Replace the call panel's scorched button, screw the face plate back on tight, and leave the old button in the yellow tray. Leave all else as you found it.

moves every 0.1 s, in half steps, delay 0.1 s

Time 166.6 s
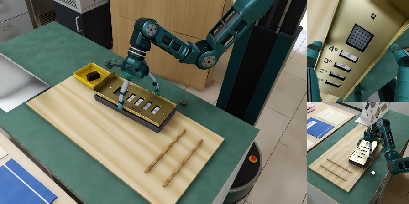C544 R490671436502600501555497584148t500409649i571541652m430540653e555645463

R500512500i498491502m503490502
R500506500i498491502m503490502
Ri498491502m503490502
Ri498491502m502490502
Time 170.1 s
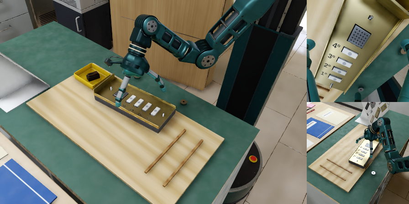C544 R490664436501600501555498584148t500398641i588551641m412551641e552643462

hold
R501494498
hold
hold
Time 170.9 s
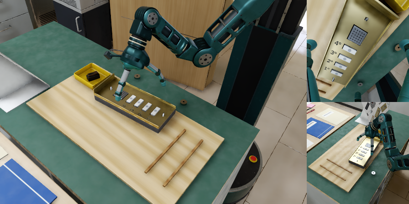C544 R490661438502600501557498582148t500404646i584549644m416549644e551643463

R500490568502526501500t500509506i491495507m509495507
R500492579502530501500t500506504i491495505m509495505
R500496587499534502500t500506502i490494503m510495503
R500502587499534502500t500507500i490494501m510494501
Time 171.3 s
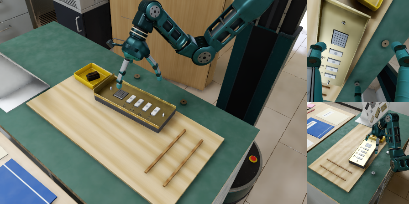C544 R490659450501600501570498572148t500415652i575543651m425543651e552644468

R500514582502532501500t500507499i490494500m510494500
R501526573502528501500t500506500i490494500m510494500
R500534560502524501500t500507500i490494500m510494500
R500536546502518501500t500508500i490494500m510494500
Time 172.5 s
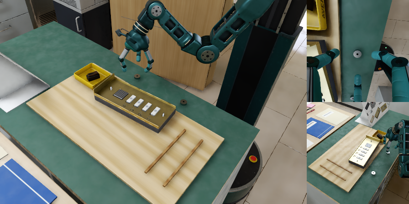C544 R490669475500600500589499545073t500447653i536521653m464521653e560649477

Rt500512500i494497500m506497500
Rt500512500i495497500m504497500
Rt500513500m504498500
Rt500503500m502499500
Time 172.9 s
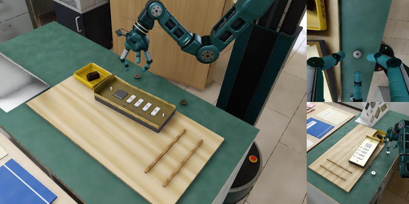C544 R490669475500600500589499545051t500462653i527516653m472516653e560649477

Rt500504499i493496498m507496498
Rt500504500i499499500m501500500
R500510500t500504499i498499499m502499499
R500524500t500507498i494496498m506496498
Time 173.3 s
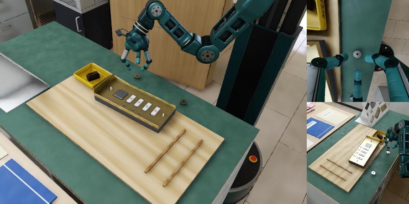C544 R490669475500600500589500545041t500468652i523514652m476514652e560649477

R501542498t500501500i501500500m499500500
R499552497t500501501i503502501m497502501
R499552497t500499501
R500540500
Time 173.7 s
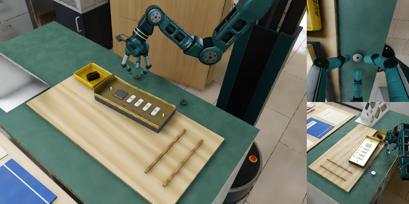C544 R490677474501600500589499545039t500471652i524514652m476514652e564651477

R500526500
R499514502
R500506500
hold
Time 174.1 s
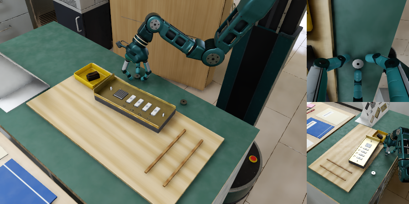C544 R490682475500600500589499545041t500471652i525514652m475515652e566652477

hold
Rt500504500i496498500m504498500
hold
Rt500505500
Rt500504500i496498500m504498500
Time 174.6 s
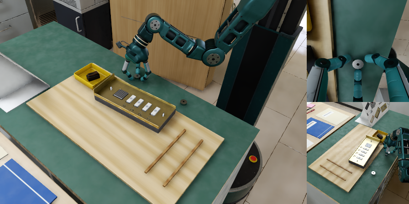C544 R490682474500600500589500545035t500474652i522513652m478513652e566652476

R500498500t500504500i496498500m504498500
R500496500t500504500i496498500
R500486500t500504500i496498500m504498500
R500474500t500504500i496498500m504498500
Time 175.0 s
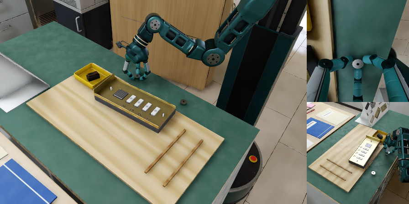C544 R490682474500600500589499545026t500479652i518511652m481511652e565651477

R500458500t500505500i496498500m504498500
R500446500t500505500i496498500m504498500
R500442500t500505500i496498500m504498500
R500442500t500505500i496498500m504498500
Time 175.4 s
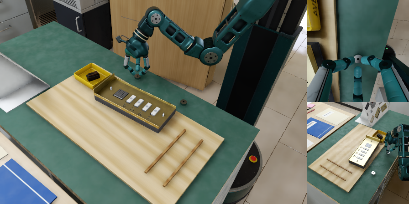C544 R490673474500600500589500545015t500485652i514508652m486508652e561649477

R500448500t500505500i496498500m504498500
R500462500500500500500t500505500i496497500m504498500
R500478500t500505500i496497500m504498500
Rt500505500i495497500m504497500
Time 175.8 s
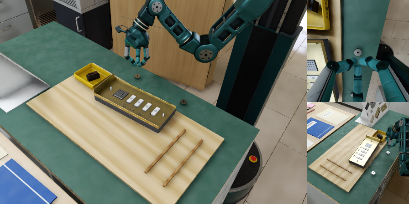C544 R490664474500600500589500545004t500491652i509505653m490506653e557647477

Rt500504500i495497500m504497500
Rt500502499i497498499
Rt500506497i492496496m507496496
Rt500504497i495497496m505497496
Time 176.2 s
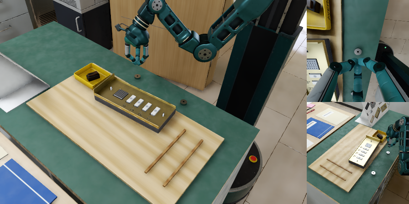C544 R490663474500600500589500545000t500493653i507504653m493504653e557647477

Rt500493499i504503498m495503498
Rt500482500i515509500m485508500
Rt500479500i518510500m483510500
Rm486508501
hold
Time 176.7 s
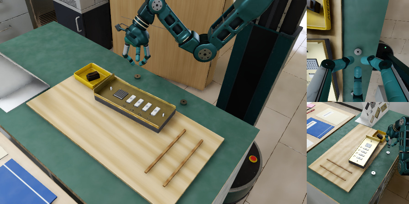C544 R490663474500600500589500545032t500474653i521512653m479512652e557647477

hold
hold
R500504500
R500512500
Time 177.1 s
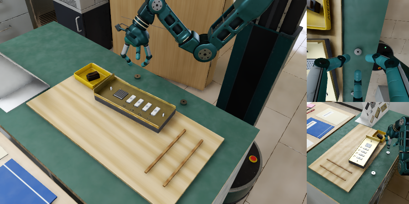C544 R490663474500600500589500545042t500471652i525515653m475515653e557647477

R500524500
R500534500499502502500
R500536500
R502532501
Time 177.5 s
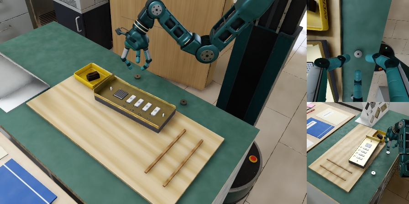C544 R490669474500600500590500544042t500471652i525515653m475515653e560649477

R502520501
hold
hold
R500500500
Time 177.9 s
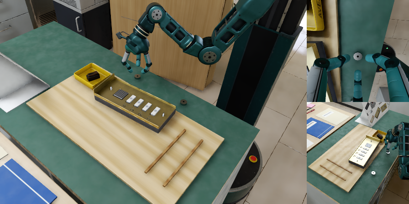C544 R490672475499600500590501544042t500471652i525515653m475515653e562650477

hold
R501506498
R501512498
R501524498
R500536500501498498500
R500540500
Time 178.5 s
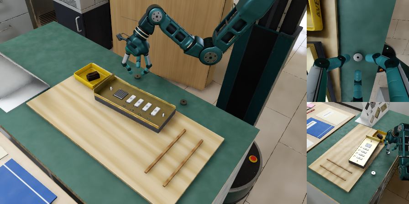C544 R490675474500600500590500544042t500471652i525515653m475515653e564651477

R500536500
R501526498
R500514500
R500506500
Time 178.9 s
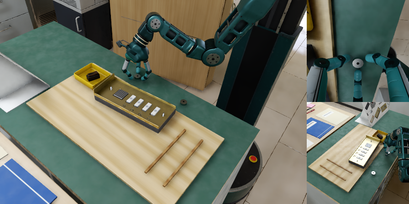C544 R490682474500600500589500545042t500471652i525515653m475515653e566652476

hold
hold
Rt500505500i496497500m504497500
hold
Rt500505500i496497500
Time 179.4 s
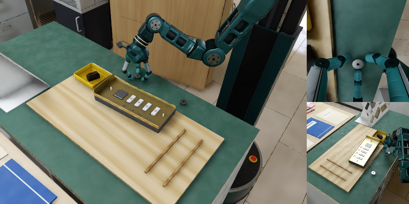C544 R490682474500600500589500545038t500473652i524514653m476514653e566652476

Rt500505500i495497500m505497500
Rt500505500
Rt500505500i495497500m504497500
Rt500505500i495497500m505497500
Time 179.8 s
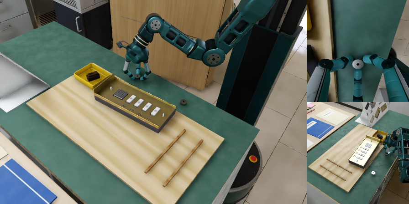C544 R490682474500600500589500545026t500480652i519511653m480511653e566652476

Rt500505500i495497500
Rt500502499i497498499m502499499
Rt500505497i492495496m508496496
Rt500509495i487493493m513493493
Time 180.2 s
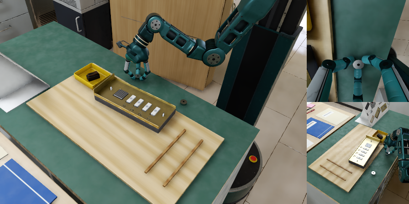C544 R490682475500600501589500545022t500482653i517510653m482510653e566652476

R501498498t500511495i486492492m514492493
R501488498
R500472500
R500458500
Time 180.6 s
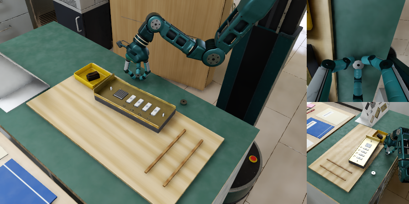C544 R491680474500600500589500545020t500483652i516509652m483510652e565651477

R500446500
R498440499
R498440499
R500450500
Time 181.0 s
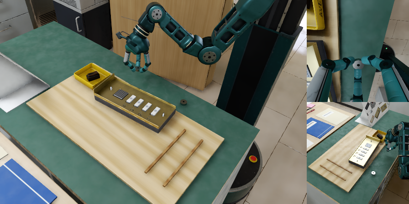C544 R490668474500600500589500545020t500483652i516509652m483510652e560649477

R500462500
R500478500
R500490500
hold
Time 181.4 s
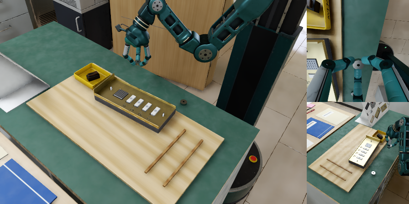C544 R490663474500600500589500545020t500483652i516509652m483510652e557647477

hold
R493500493
R485500483
R473498468
R462498453
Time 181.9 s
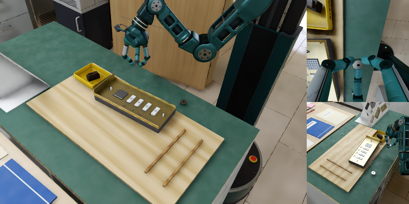C544 R488663472500600500589500545020t500483652i516509652m483510652e555646476

R450496438
R443498428
R438496424
R439496425
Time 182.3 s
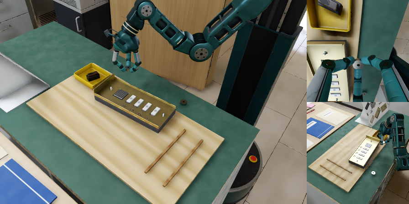C544 R478663459501600501589499545020t500483652i516509652m483510652e547640469

R446496433
R456498444
R468498462
R481498475
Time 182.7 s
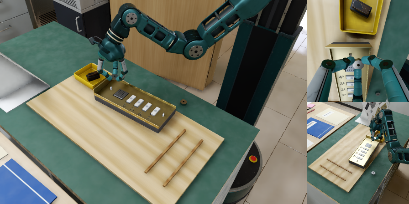C544 R467662446501600501589499545020t500483652i516509652m483510652e541634463

R491498489
R498498496499500502500
hold
R502500501499500502500
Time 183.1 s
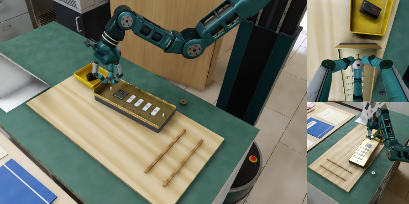C544 R466662444500600500589500545020t500483652i516509652m483510652e540633462

hold
R500500500
R500500500
R500506500
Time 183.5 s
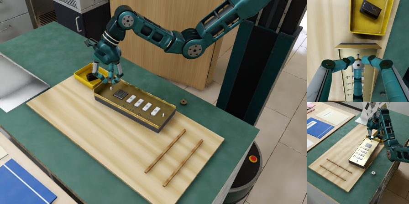C544 R466662444499600500589500545020t500483652i516509652m483510652e540633462

R500514500
R500524500
R500528500
R500526500
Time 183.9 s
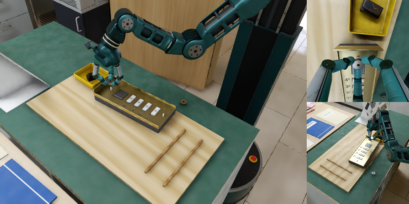C544 R465666444500600500589500545020t500483652i516509652m483510652e541634463

R500520500
R500516500
R501514498
R500512500
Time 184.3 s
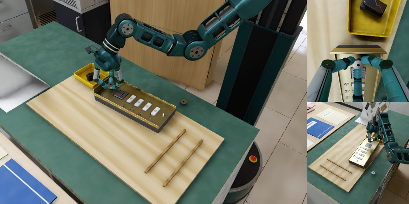C544 R466670444500600500589500545020t500483652i516509652m483510652e542635463

R500508500
R500504500
hold
hold
hold
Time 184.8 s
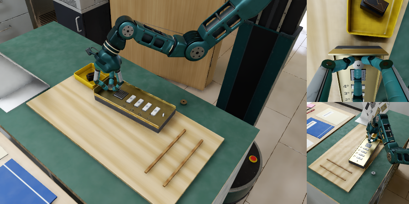C544 R466671444500600500589500545020t500483652i516509652m483510652e543636463

R500502500501500498500t500507497i490495495m511494495
Rt500502499i496498498m504498498
Rt500499500i501500500m499500500
Rt500499500m499501500
Rt500498500i501501500m498501500
Rt500498500i502501500m498501500
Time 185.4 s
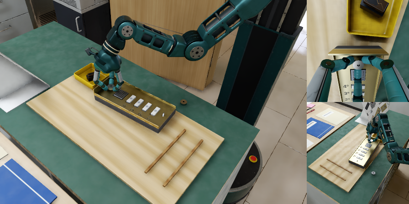C544 R466671444500600500589500545024t500481652i517510652m481511653e542636463

Rt500497500i503502500m497502500
Rt500497500m498501500
Rm499500500
Ri502501500
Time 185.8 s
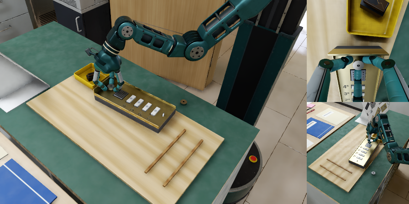C544 R466671444500600500589500545030t500477652i520511652m478512653e543636463

R500498500i502501500
R500492500
R500484500i502501500
R502474501
R503466502t500499500i500500501
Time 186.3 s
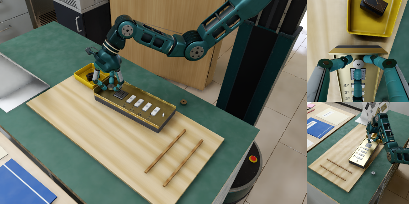C544 R466669444500600500589500545032t500477652i521512652m479512653e542635463

R502468501i499500500
R503478499
R501490498
hold
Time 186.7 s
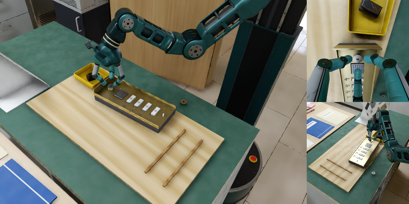C544 R466664444500600500589500545032t500476652i521512652m479512653e541634462

R500500500
hold
R500500500500494500500t500502500i498499500m502499500
R500500500500464500500t500508500i493496500m507496500
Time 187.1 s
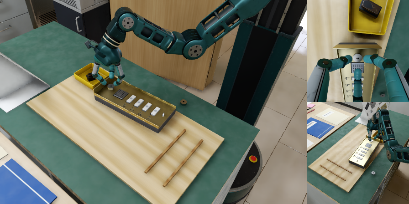C544 R466664444500600500589500546031t500477652i521512652m479512652e541634463

R500500500500430500500t500511500i490494500m510494500
R499498502500410500500t500504500i497498500m503498500
R499498502500408500500t500504498i494497497m506496497
R500500500497408501500t500502500i498499500m503499500
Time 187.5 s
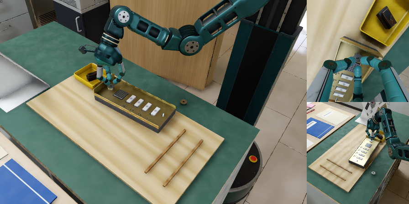C544 R466663444500600501551499586014t500485652i513508652m486508652e536630466

R500500500498414499500t500501500i498499500m502499500
R500498500498444499500t500504498i495497497m505497497
R498498499500478500500t500501500i499500500m501499500
R500500500500496500500i499499500m502499500
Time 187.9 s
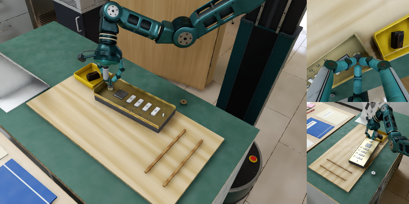C544 R466663444500600500512500599005t500489651i509505650m491505650e532624467

Rt500503499i496497498m505497498
Rt500508496i489494494m511494494
R500504500500494500500t500499501i502501501m499501501
R499522502500456500500t500501500i499499500m502499499
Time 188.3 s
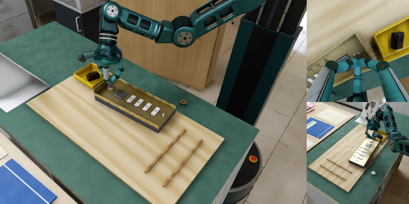C544 R466664444500600500510500599000t500491650i507504650m493504650e532624467

R499538502500430500500t500498502i503502503m497502502
R499538502498486499500t500501500i499500500m501499500
R500528500500568500500t500504498i494497497m506496497
R503524502500616500500t500507496i489494493m512493493
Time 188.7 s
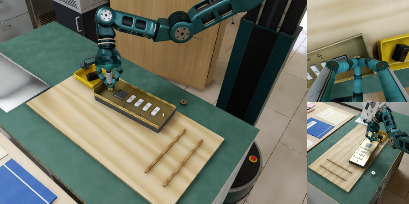C544 R466668444499600500504500600000t500492650i507504650m493504650e531623467

R504524501501628498500i490494494
R503522499499630497500
R500518500501614498500
R500500500500530500500
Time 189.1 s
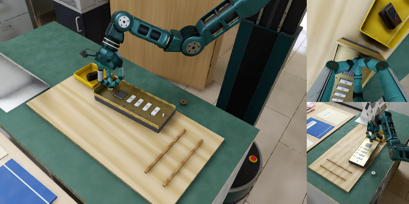C544 R466668444500600500578500563000t500493649i506504650m494503650e541634464

R500482500500440500500
R497472501500388500500t500496503i503502503m496502503
R497474501500374500500t500498501i500500501m501500500
R500502500500374500500t500497502i503502502m497502502
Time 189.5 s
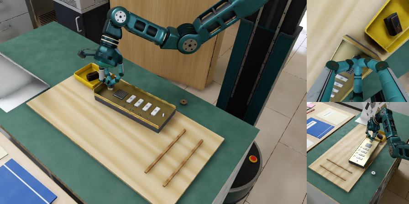C544 R466665445500600501529499596002t500490651i508505652m492504651e534627467

R501528498497388501500
R499536497497466501500
R498528499500558500500
R502526501501614498500
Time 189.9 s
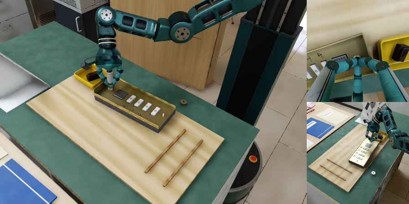C544 R466668444499600500502500600003t500490651i509505652m492505651e531623467

R502526501501628498500m498501501
R500526500499630497500t500498502
R500524500500620500500i502501502m497502502
R500506500500540500500t500497502
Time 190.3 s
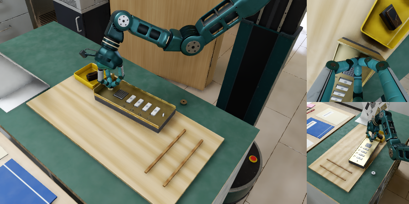C544 R466668444499600500577501563002t500491651i508505651m492505651e541634465

R500486500501446498500t500496502i503502502
R497478501501390498500t500496502i503502502m497502502
R497476501499376502500t500499500i501501500m499500500
R502500501499376502500t500501499i499500499m501500499
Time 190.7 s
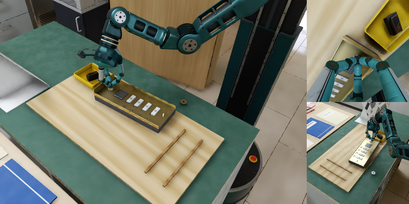C544 R466665445500600501531499595009t500487653i511506653m489506653e534627467

R501524498499384502500
R499536497498456499500
R498530499498550499500
R502526501501612498500
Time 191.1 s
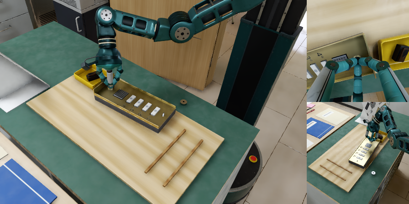C544 R466668444499600500499500600004t500490651i509505651m491505651e531622467

R502526501501628498500
R500526500501630498500t500498502i501501502m499501502
R500524500500624500500i502501502m498501502
R500508500500550500500
